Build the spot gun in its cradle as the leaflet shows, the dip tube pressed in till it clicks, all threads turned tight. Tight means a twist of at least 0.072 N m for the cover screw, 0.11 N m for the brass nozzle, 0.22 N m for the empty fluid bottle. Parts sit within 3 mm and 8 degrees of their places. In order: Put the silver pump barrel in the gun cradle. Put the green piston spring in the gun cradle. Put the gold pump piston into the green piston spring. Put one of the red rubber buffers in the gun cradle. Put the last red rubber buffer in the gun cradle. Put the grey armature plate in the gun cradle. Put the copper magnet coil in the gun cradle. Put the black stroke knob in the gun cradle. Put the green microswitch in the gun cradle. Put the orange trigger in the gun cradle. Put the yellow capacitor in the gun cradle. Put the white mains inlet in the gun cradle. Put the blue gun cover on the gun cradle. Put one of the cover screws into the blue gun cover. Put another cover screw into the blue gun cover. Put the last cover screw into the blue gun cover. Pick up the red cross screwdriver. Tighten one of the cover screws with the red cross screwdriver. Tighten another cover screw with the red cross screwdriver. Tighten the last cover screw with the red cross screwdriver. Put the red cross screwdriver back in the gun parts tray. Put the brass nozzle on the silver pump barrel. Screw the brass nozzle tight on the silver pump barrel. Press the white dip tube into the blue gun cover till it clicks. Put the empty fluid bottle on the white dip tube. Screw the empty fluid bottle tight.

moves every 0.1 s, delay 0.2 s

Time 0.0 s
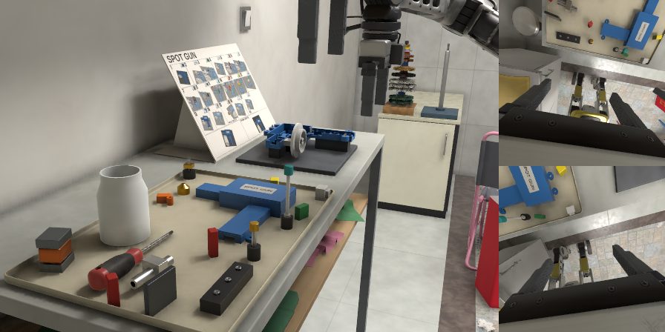C518 R557547490500600500543500590110e613503534 L520515416500600500543500590110e537474348

hold
L500507500
L500517500
L500524500
L500525500
L500518500
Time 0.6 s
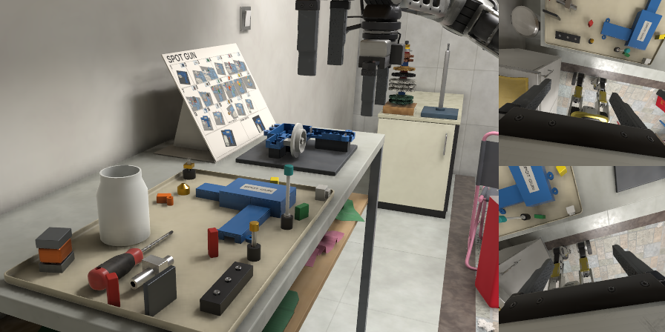C518 R558547490500600500543500590110e613503534 L520520416500600500543500590110e536475347

L500508500
hold
hold
R500499500 L500499500e503497500
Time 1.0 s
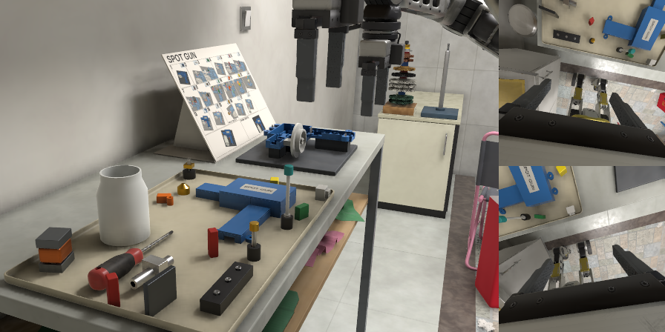C518 R557547490500600500543500590110e613503534 L520527416500600500543500590110e534478346

R500495500e500495500 L500495500e503492500
R500487500e500487500 L500487500e501486500
R500480500e500481500 L500480500e500481500
R500476500e500478499 L500475500e500479500
R500475500e500478499 L500475500e500479500
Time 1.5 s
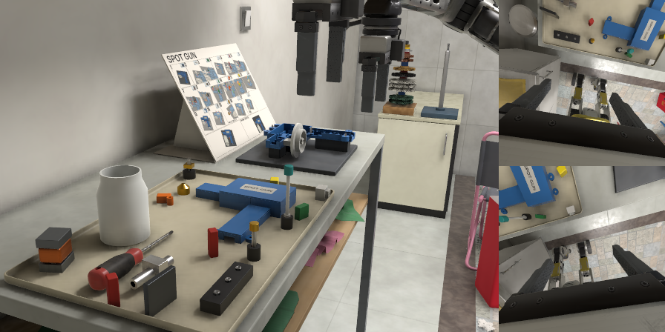C518 R557544490500600500543500590110e613500534 L520524417500600500543500590110e535474346

R500478500e500479500 L500478500e500479500
R500479500e500479500 L500480500e500479500
R500481500e500480500 L500481500e500479500
R500482500e500480500 L500482500e500480500
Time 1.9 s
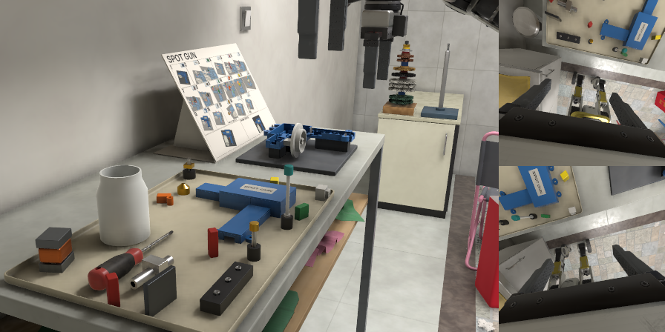C518 R557533490500600500543500590110e613490534 L520513416500600500543500590110e535465346

R500486500e500482501 L500486500e499481499
R500493500e500490501
L500499500
hold
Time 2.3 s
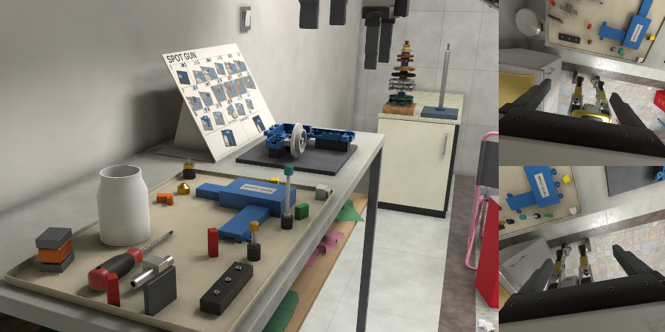C518 R557525490500600500543500590110e613482534 L520505416500600500543500590110e535456346

hold
hold
hold
B500500496
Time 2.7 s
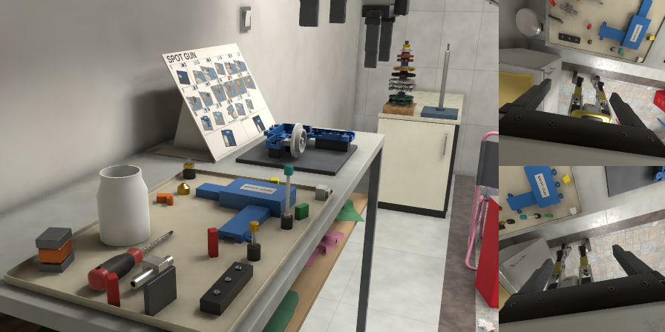C518 R557525490500600500543500590110e613481535 L520505416500600500543500590110e535455346

B500500488
B500500478
B500500469
L500500501 B500500461
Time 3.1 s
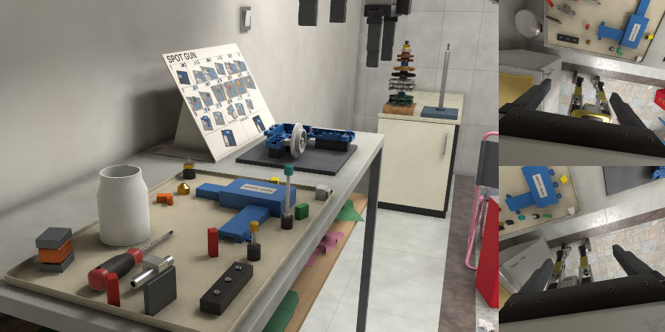C518 R559525492500600500546500589110e615481535 L521505419500600500546500589110e534455347

R501500501 B500500454
B500500446
B500500439
B500500434
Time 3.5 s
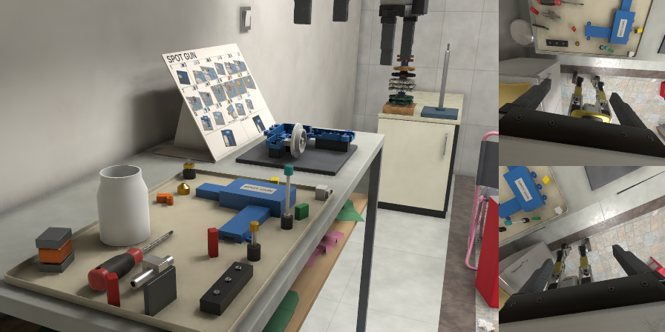C518 R570525499500600500557500582110e630481535 L522505432500600500557500583110e527455358

B500500430
B500500426
L501500501 B500500422
B500500420
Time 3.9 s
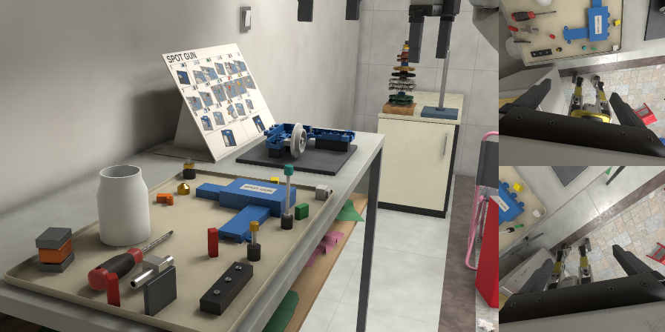C518 R590525508500600500573500569110e654481530 L529505452500600500572500569110e518455378

B500500420
B500500421
B500500423
B500500426
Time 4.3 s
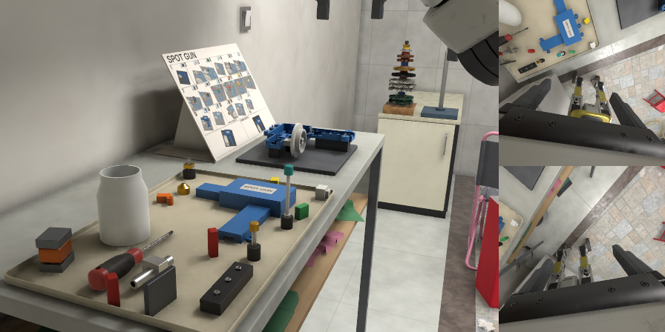C518 R614525513500600500587500549110e682481519 L542505474500600500587500549110e513455404

B500500429
B500500434
B500500439
L499500499 B500500446
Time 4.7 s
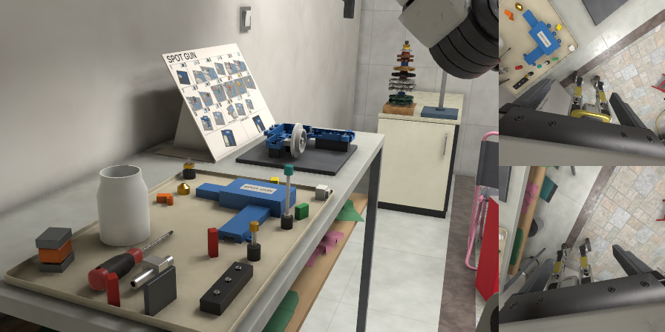C518 R637525512500600500596500528110e705481502 L558505490500600500596500528110e515455429

B500500453
B500500461
B500500469
R499500500 B500500478
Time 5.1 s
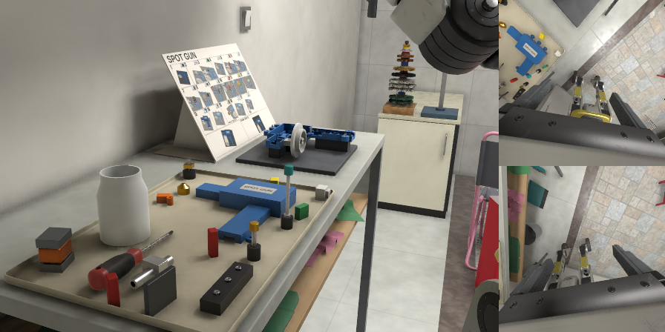C518 R653525508500600500599500512110e719481486 L571505499500600500599500512110e519455447

L499500500 B500500487
B501500496
R499500500 B507500500
B517500501
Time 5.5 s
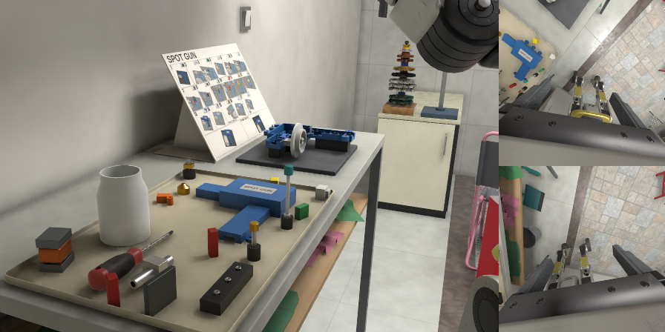C518 R658525506500600500600500506110e724481479 L576505502500600500600500507110e522455455

B528500500
B537500500
B546500499
B553500499
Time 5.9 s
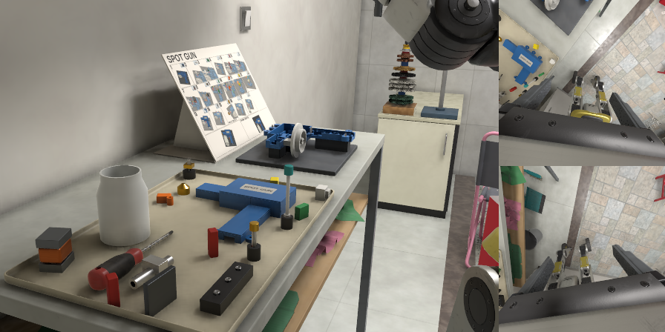C518 R657525514500600500600500507110e724481486 L575505510500600500600500507110e521455461

B559500500
B563500500
B565500500
B565500500
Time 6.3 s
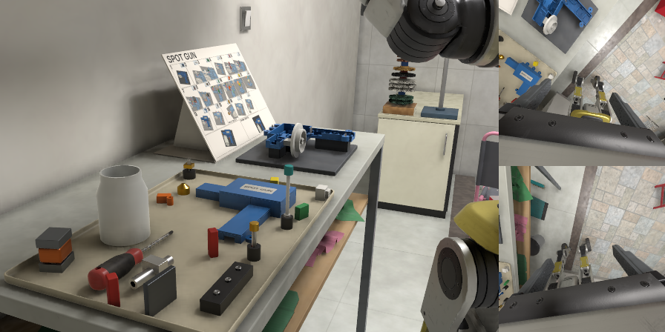C518 R656525539500600500600500507110e722481509 L574505535500600500600500507110e520455484

B565500500
B563500500
B558500500
B552500499
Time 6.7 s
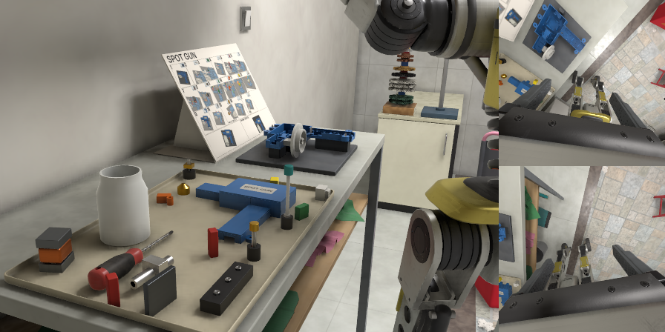C518 R654525564500600500600500506110e720481538 L572505560500600500600500507110e518455513

L500499498 B545500499
B537500500
B528500500
B518500500
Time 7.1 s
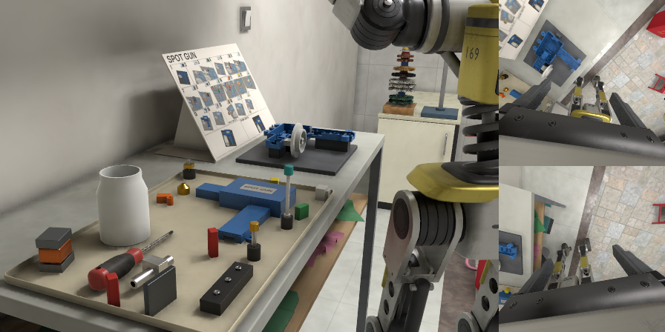C518 R653525590500600500600500506110e719481561 L570505587500600500600500506110e516455537

hold
B500500504
B499500510
B500500518
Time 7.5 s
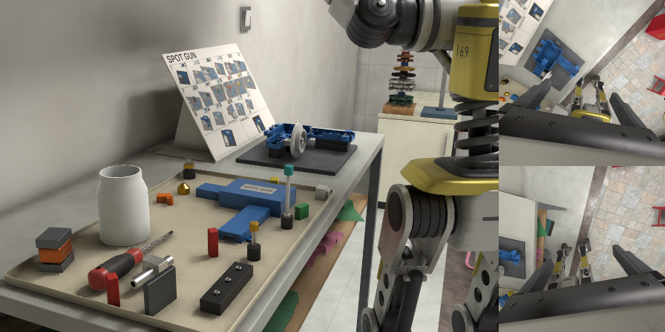C518 R652525597500600500600500506110e718481570 L570505593500600499600500506110e516455546

B501500526
L499500500 B501500534
L499500499 B500500541
R499500500 B500500548
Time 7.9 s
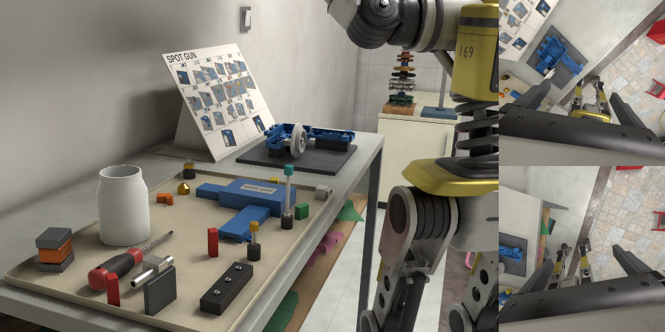C518 R646525599500600500599500513110e715481575 L564505590500600500599500513110e514455540

B500500554
B500500559
B500500564
B500500569
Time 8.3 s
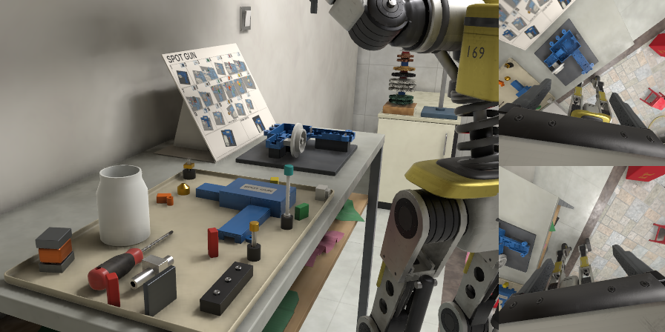C518 R631525602500600500596500528110e703481589 L551505580500600500596500528110e509455525

B500500573
R499500500 L499500499 B500500577
B500500579
B500500580
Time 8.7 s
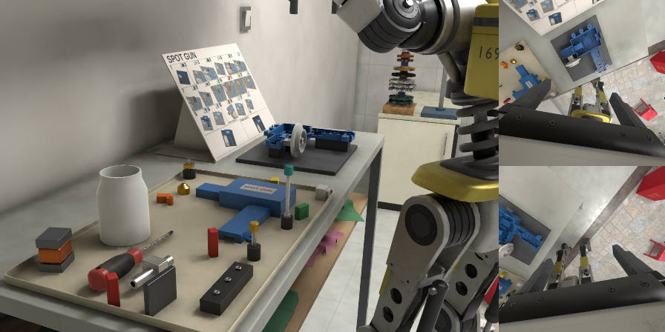C518 R609525603500600500588500548110e683481605 L536505565500600500588500548110e507455502

B500500581
B500500582
B500500581
B500500579
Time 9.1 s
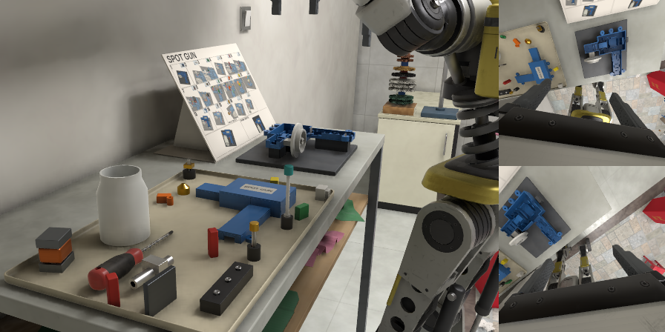C518 R584525598500600500573500568110e655481619 L523505543500600500573500568110e510456475

B500500577
B500500574
B500500571
B500500566
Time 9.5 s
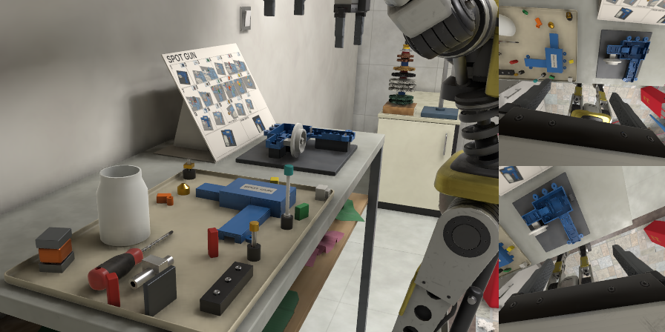C518 R561525588500600500554500584110e626481625 L516505519500600500554500584110e520456450

L500500501 B500500561
B500500556
B500500550
B500500543
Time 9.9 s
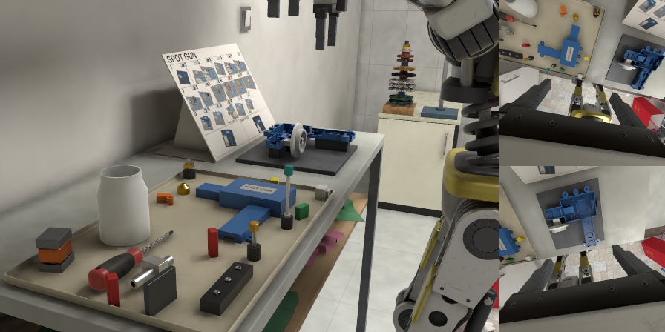C518 R545525575500600500536500593110e600481624 L514505499500600500536500593110e533456432

R501500501 B500500536
B500500528
L500500501 B500500521
B500500513
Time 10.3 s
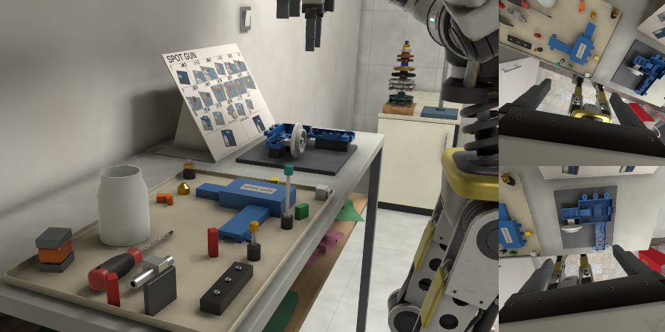C518 R537525566500600500524500597110e584481621 L516505486500600500524500597110e543456421

R500500501 L500500501 B500500506
hold
hold
hold
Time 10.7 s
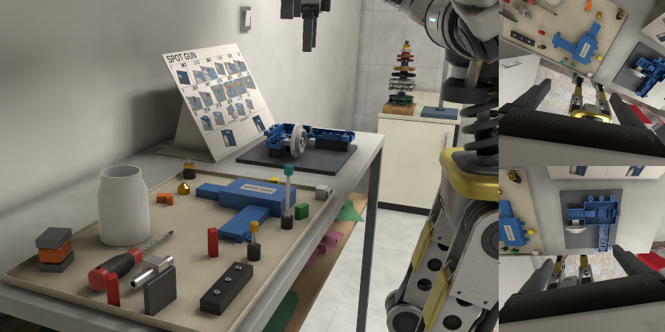C518 R535525564500600500521500598110e579481620 L516505483500600500521500598110e547455418

hold
R503497505500496500500 L495500493500497500500
R506495513500491500500 L489501485500492500460
R511498524500483500500 L480508474500486500460
R517505534500476500500 L472517464500481500460e502513481
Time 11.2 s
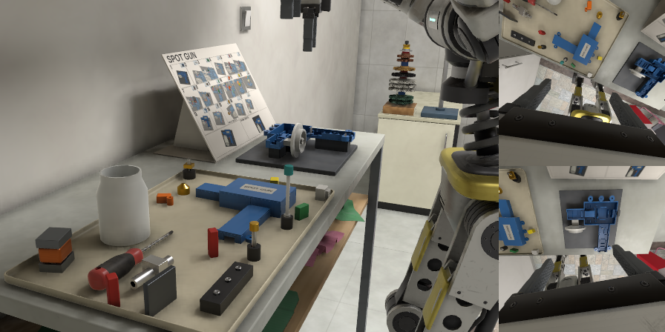C518 R535525565500600500519500598110e579481621 L515505482500600500519500598110e547456418

R520513541500471500500 L468524457500478500478e498522477
R521519544500469500500 L466528455500477500500e496527477
R521527542501470500500 L466532455500477500500e494530479
R519533538501473500500 L466535456499477501500e495529482
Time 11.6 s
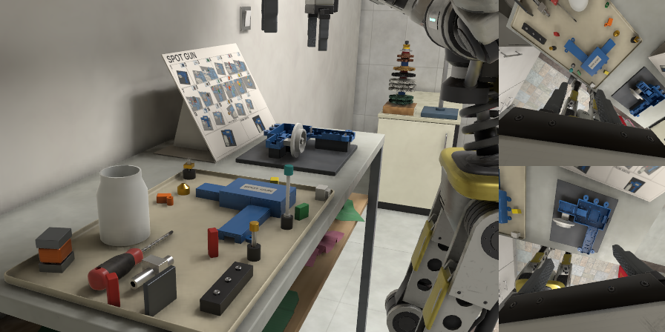C518 R542527579500600500485500599110e592488628 L504511468500600500492500600048e547462410

R513532526500481499500 L467537457499477501500e495529485
R506527513500490499500 L468538458500478500500e494527489
R502515505501496500500 L469540459500479500500e494528491
L470543460500480501500e493525495
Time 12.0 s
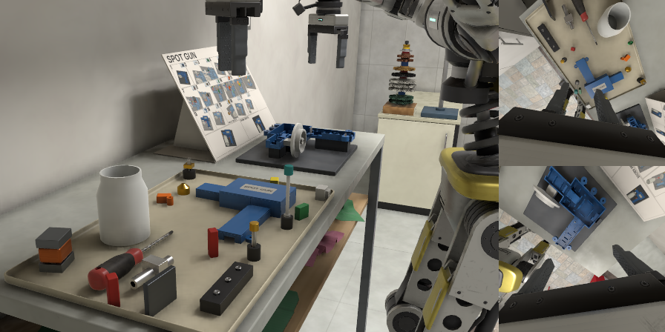C518 R550540594500600499449501586110e609499634 L489527448500600500458500591048e544476402

L472545463500481501500e492521499
L474547466499482501500
L475551469499483501500
L477554473500485501500
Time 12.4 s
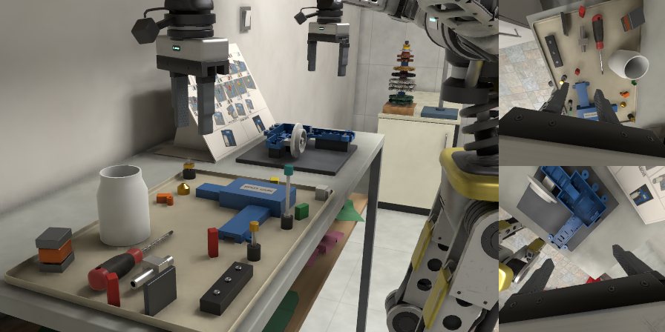C518 R551544596500600500446500584110e611500634 L476545431501600501432500573048e541486400

L482556479500489500500e486529510
L487555485500492501500
L492544491500495501500
L495529497
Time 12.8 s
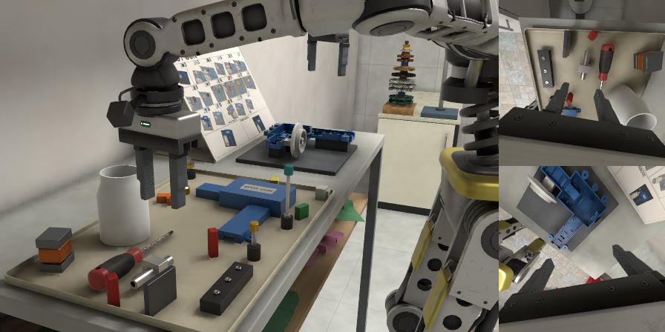C518 R551544596500600500446500584110e611500634 L466569418501600500417501556048e534497403

L498516500
L499508501
L499503501
hold
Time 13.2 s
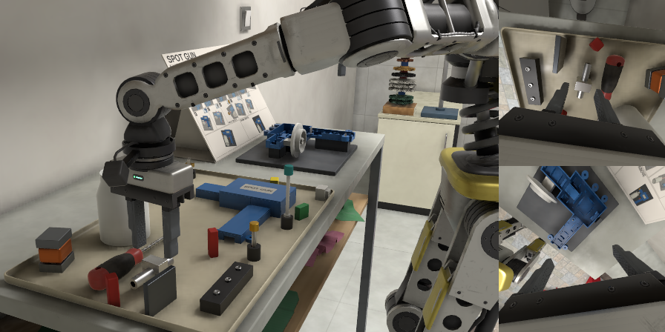C518 R551544596500600500446500584110e611500634 L464584416500600500415500552048e531505406

hold
L500500500500499500500
hold
hold
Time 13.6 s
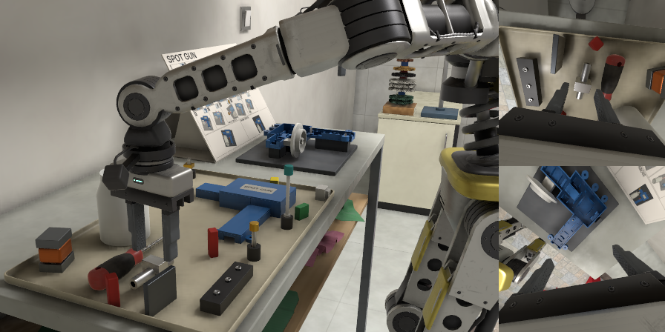C518 R551544596500600500446500584110e611500634 L464584416500600500415500552048e531505407

L500507501
L499514501
L499514500
L500511500
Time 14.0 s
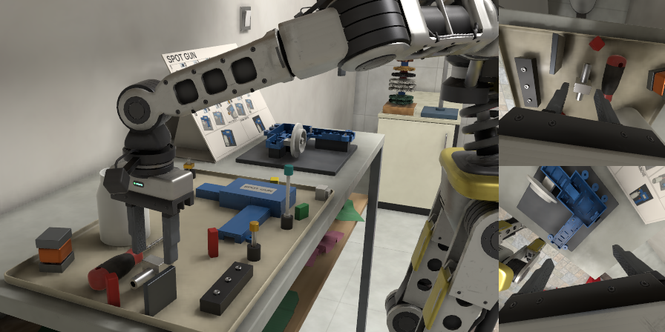C518 R551544596500600500446500584110e611500634 L464586416500600500414500552048e531506407

L500506501
L500503501
hold
hold
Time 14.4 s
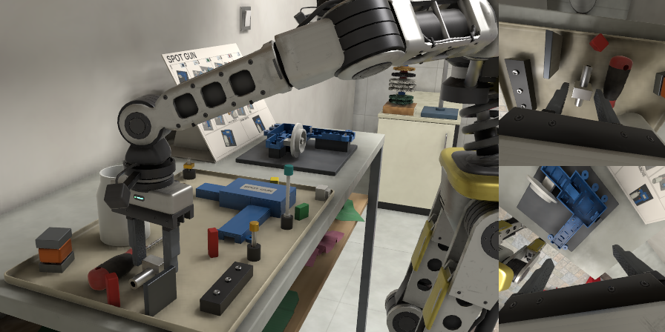C518 R551544596500600500446500584110e611500634 L464591416500600500414500552048e530508408

L500500499500500500479
hold
L500500500
hold
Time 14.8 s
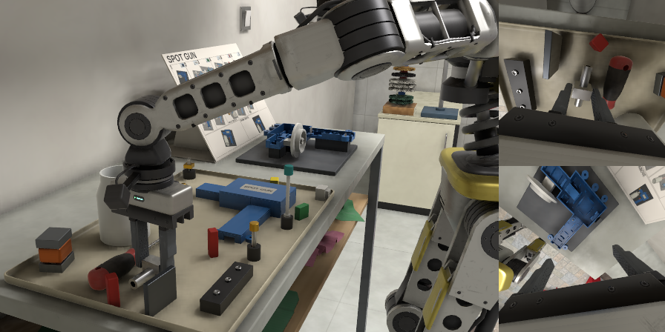C518 R551544596500600500446500584110e611500634 L464591416500600500414500552031e530509409

hold
L500500500500500500495
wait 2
L500489501
L502478505
L508474522500499500500
L515477541
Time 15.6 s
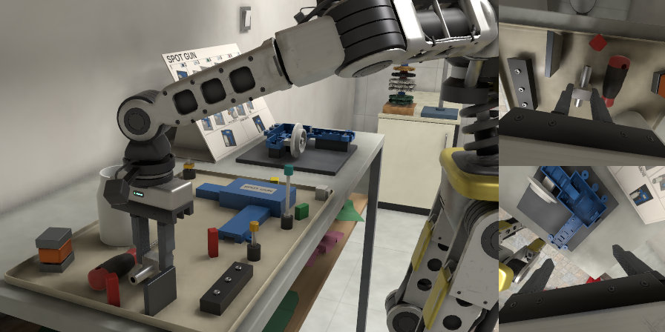C518 R551544596500600500446500584110e611500634 L464588416500600500414500551032e530508408

L518482553500499500500e503481499
L520487558501498500500e498483505
L521490560
L521491560500499500500
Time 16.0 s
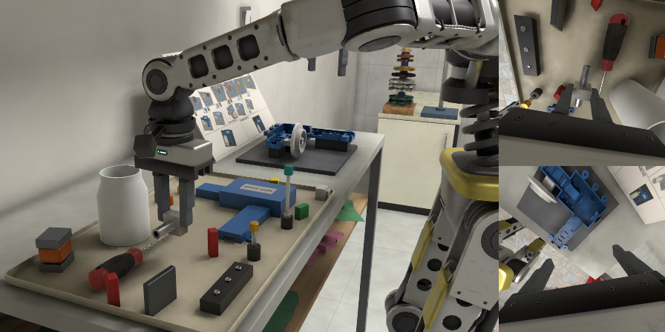C518 R551544596500600500446500584110e611500634 L470579435500600500413500550032e532500406

L521492560500498500500
L521493560
L521494560501499499500e485491529
L521495561501498499500
